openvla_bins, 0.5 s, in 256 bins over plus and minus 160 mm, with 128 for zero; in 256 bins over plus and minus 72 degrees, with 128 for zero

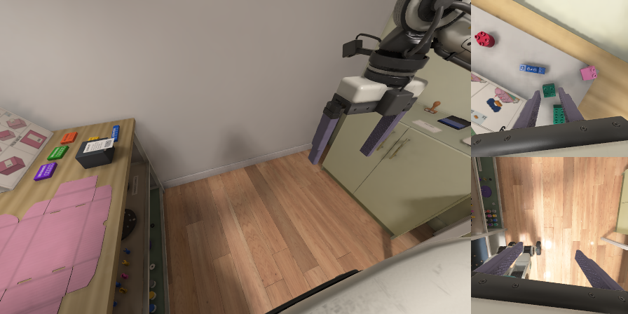R 247 -8 387, 0 73 69, 98 -13 14, 128. L -713 576 134, -1 73 68, -82 -40 41, 44. Base. Head -20 43. Camera 566, 0 -73 -69

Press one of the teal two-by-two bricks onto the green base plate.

128 128 128 128 128 128 255 129 136 136 128 129 129 87 128 128 128 128 128
